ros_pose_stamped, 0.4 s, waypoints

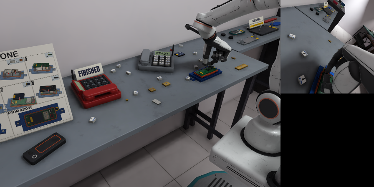R 465 -252 34, 0 -1 -100, -22 -98 0, 0, tips 25 51 155, 26 79 157, 9 64 89, -14 60 79, -31 59 72. Base. Camera -55 822 616, 57 -59 -56, -71 -71 2
pose: {position: {x: 0.4645, y: -0.2523, z: 0.0339}, orientation: {x: 0.994, y: -0.111, z: 0.001, w: 0.003}}
gripper: {position: 0.0000}
thumb: {thumb_x: 0.0246, thumb_y: 0.0513, thumb_z: 0.1550}
index: {index_x: 0.0264, index_y: 0.0790, index_z: 0.1570}
middle: {middle_x: 0.0092, middle_y: 0.0641, middle_z: 0.0887}
ring: {ring_x: -0.0142, ring_y: 0.0605, ring_z: 0.0795}
little: {little_x: -0.0311, little_y: 0.0594, little_z: 0.0724}
base: {forward: 0.0000, left: 0.0000, turn_left: 0.000}

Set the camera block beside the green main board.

pose: {position: {x: 0.4635, y: -0.2511, z: 0.0252}, orientation: {x: 0.994, y: -0.111, z: 0.002, w: 0.003}}
thumb: {thumb_x: 0.0255, thumb_y: 0.0581, thumb_z: 0.1525}
index: {index_x: 0.0273, index_y: 0.0732, index_z: 0.1545}
ring: {ring_x: -0.0144, ring_y: 0.0608, ring_z: 0.0789}
little: {little_x: -0.0305, little_y: 0.0594, little_z: 0.0725}
base: {forward: 0.0000, left: 0.0001, turn_left: 0.000}
